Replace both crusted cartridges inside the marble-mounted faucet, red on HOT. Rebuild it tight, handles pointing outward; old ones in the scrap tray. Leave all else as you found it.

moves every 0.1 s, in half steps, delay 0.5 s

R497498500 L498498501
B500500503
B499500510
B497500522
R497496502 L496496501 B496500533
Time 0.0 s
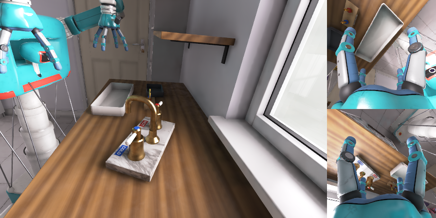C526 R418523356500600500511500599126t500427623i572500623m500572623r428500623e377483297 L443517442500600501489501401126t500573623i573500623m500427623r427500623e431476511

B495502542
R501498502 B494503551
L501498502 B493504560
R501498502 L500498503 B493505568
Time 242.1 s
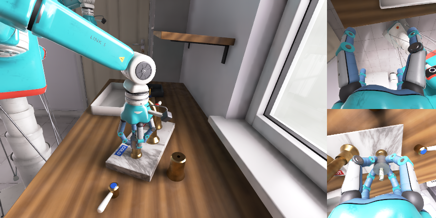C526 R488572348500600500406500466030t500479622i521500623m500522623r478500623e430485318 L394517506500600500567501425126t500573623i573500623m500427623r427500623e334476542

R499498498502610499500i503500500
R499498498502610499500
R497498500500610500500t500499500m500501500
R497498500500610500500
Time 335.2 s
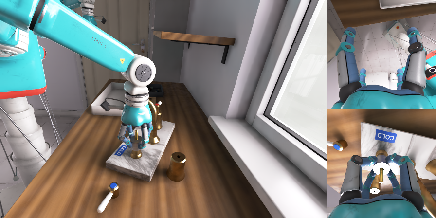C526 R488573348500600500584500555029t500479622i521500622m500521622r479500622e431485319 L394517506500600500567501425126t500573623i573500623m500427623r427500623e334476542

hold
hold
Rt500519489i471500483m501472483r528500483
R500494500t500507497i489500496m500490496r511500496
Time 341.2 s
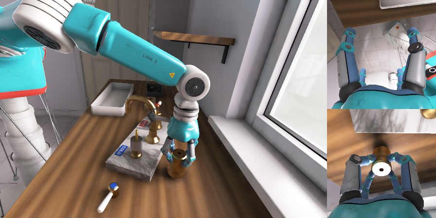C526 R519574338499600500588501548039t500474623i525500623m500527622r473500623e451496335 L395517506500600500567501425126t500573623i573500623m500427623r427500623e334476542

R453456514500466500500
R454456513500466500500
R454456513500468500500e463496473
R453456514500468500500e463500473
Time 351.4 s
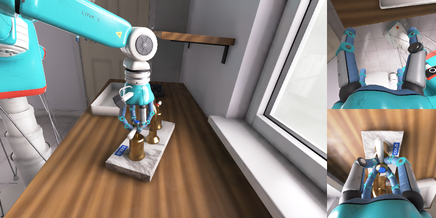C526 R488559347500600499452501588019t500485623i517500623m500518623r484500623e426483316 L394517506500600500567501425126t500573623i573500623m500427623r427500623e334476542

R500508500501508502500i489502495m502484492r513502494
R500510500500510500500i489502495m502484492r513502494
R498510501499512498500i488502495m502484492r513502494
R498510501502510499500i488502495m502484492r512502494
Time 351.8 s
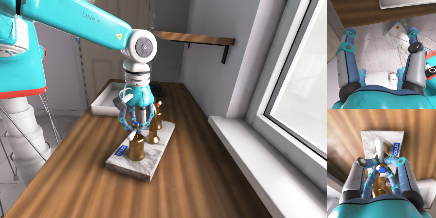C526 R488560347500600500452501588019t500485623i517500623m500518623r484500623e426483316 L394517506500600500567501425126t500573623i573500623m500427623r427500623e334476542

R500510500502510499500t500508496i491501496m501488494r509501495
R500504500500506500500t500503499i497500499m501496499r503500499
Rt500499500i501500500m500501500r499500500
Rt500498500i502500500m500502500r498500500
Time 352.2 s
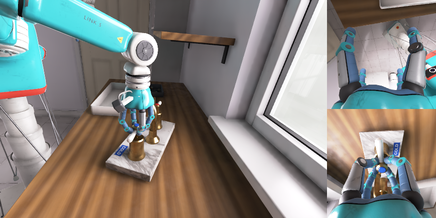C526 R488562347500600500458500591019t500485623i517500623m500518623r484500623e427484317 L394517506500600500567501425126t500573623i573500623m500427623r427500623e334476542

Rt500497500i503500500m500503500r497500500
Rt500496500i504500500m500504500r496500500
Rt500488500i512500500m500511500r488500500
Rt500488500i510500500r488500500
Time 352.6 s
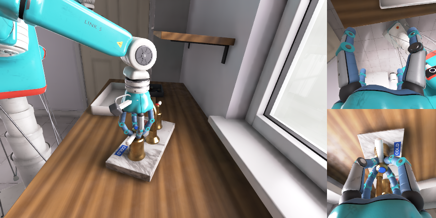C526 R488564347500600500463500593020t500485623i517500623m500518623r484500623e427484317 L394517506500600500567501425126t500573623i573500623m500427623r427500623e334476542

hold
hold
hold
hold
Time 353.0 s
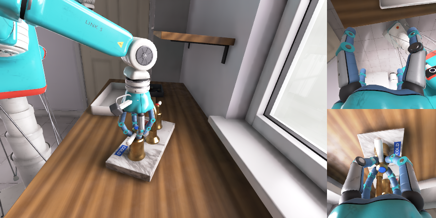C526 R488564348500600500463500593026t500481623i521500623m500521624r481500623e427484317 L394517506500600500567501425126t500573623i573500623m500427623r427500623e334476542

hold
hold
R497486500
R497472500e492504493
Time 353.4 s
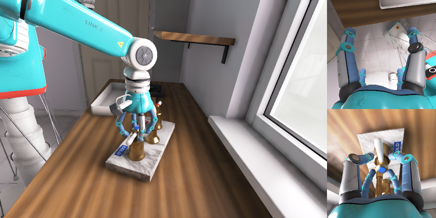C526 R488564348500600500463500593048t500469623i531500623m500531624r469500623e427484317 L394517506500600500567501425126t500573623i573500623m500427623r427500623e334476542

R500458500e488504492
R498450494
R490442472
R482440445t500496500i504500500m500504500r497500500
R474454419t500488500i512500500m500512500r488500500
R470472401t500487500i513500500m500513500r487500500
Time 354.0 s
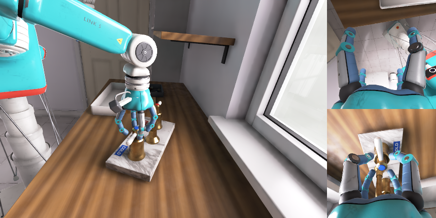C526 R488561348500600500463500593048t500469623i531500623m500531624r469500623e426484316 L394517506500600500567501425126t500573623i573500623m500427623r427500623e334476542

R469486397e447504478
R470494404
R477504429
R485510456
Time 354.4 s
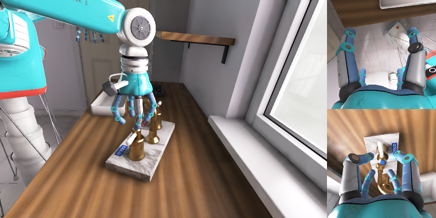C526 R487549342500600500463500593049t500469623i531500623m500531624r469500623e420483313 L394517506500600500567501425126t500573623i573500623m500427623r427500623e334476542

R493508478
hold
hold
hold
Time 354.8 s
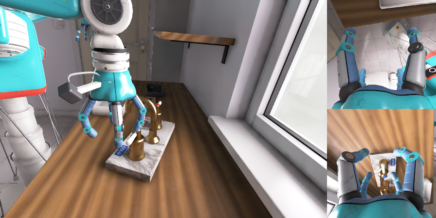C526 R480546318500600500463500593074t500456623i543500623m500544624r457500623e407484308 L394517506500600500567501425126t500573623i573500623m500427623r427500623e334476542

hold
hold
hold
hold
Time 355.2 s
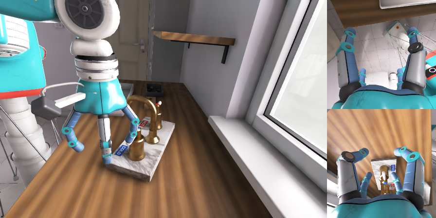C526 R478548314500600500463500593075t500456623i544500623m500544624r456500623e406484308 L394517506500600500567501425126t500573623i573500623m500427623r427500623e334476542

hold
hold
hold
hold
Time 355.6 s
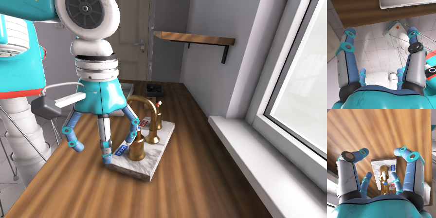C526 R478548314500600500463500593075t500456623i544500623m500544624r456500623e406484308 L394517506500600500567501425126t500573623i573500623m500427623r427500623e334476542

hold
hold
hold
hold
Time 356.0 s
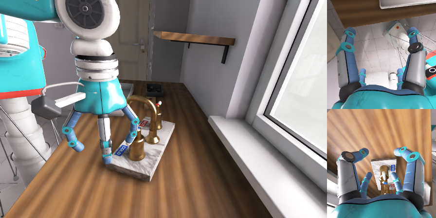C526 R478548314500600500463500593075t500456623i544500623m500544624r456500623e406484308 L394517506500600500567501425126t500573623i573500623m500427623r427500623e334476542

done
